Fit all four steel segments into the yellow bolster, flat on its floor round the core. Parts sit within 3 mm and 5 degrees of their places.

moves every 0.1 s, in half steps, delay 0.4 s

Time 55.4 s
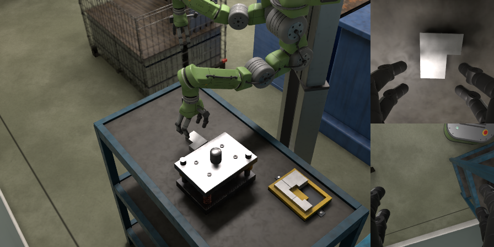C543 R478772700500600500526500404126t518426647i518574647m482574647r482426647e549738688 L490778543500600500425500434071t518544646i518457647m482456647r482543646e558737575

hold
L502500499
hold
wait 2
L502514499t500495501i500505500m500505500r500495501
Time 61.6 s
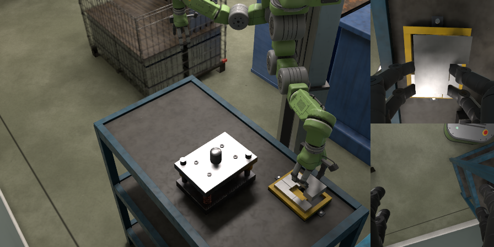C543 R479772700500600501526501404126t518426647i518574647m482574647r482426647e549738688 L587772469501600498419500441040t518527646i518471646m482471646r482527646e583726546

Le499530498
L502492504497500499500
hold
L502492504496500497500
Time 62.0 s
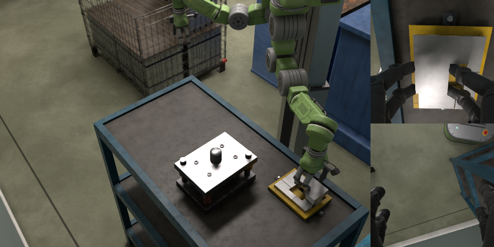C543 R479772700500600501526501404126t518426647i518574647m482574647r482426647e549738688 L590779472501600499419500442040t518527646i518471646m482471646r482527646e584730548

hold
Le500510496
hold
hold
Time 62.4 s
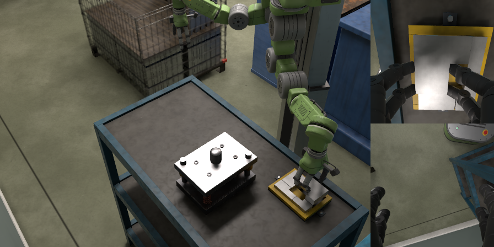C543 R479772700500600501526501404126t518426647i518574647m482574647r482426647e549738688 L590779472501600498419500442040t518527646i518471646m482471646r482527646e584732548

hold
hold
hold
L500490504
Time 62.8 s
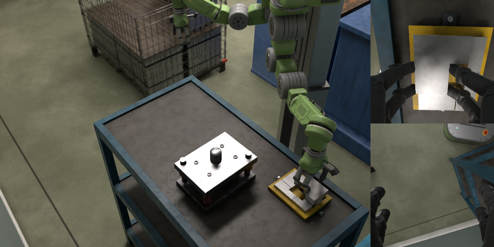C543 R479772700500600501526501404126t518426647i518574647m482574647r482426647e549738688 L590779472502600498419500441040t518527646i518471646m482471646r482527646e584733548

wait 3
L503492505
L501494506496498500500
L501498506
L503502505
L502502504
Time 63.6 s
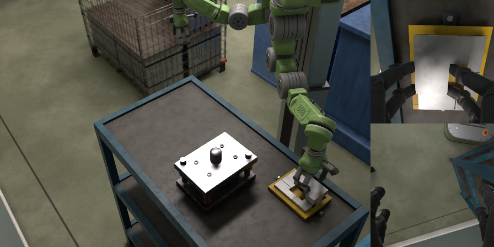C543 R479772700500600501526501404126t518426647i518574647m482574647r482426647e549738688 L590779472502600498419500442040t518527646i518471646m482471646r482527646e584733549

L502504504
L502504504497500499500
L502504504
L502502504
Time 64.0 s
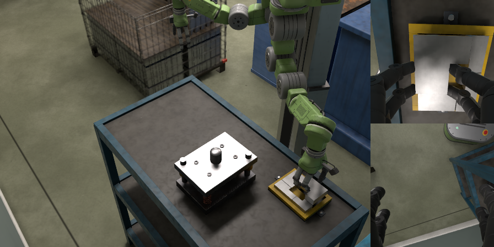C543 R479772700500600501526501404126t518426647i518574647m482574647r482426647e549738688 L590780472502600497419499441040t518527646i518471646m482471646r482527646e584734550

L502502504
L501502502
L501504502
L502504504
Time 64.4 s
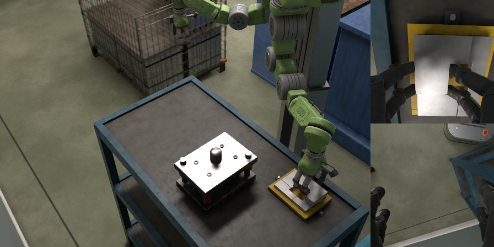C543 R479772700500600501526501404126t518426647i518574647m482574647r482426647e549738688 L590783472502600497419499441040t518527646i518471646m482471646r482527646e584736550

L502502504
L502500504
hold
hold
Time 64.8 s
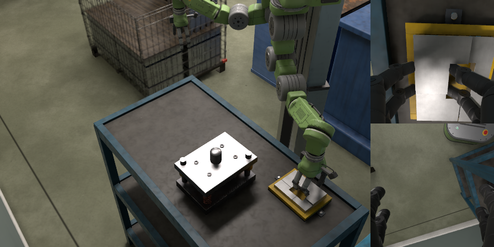C543 R479772700500600501526501404126t518426647i518574647m482574647r482426647e549738688 L590785472502600497419499441040t518527646i518471646m482471646r482527646e584737550

hold
L502502504500500500500t500481494i500527491m500526492r500474492
Lt500501500i500501500m500501500r500499500
L500500504i500499500m500499500r500501500
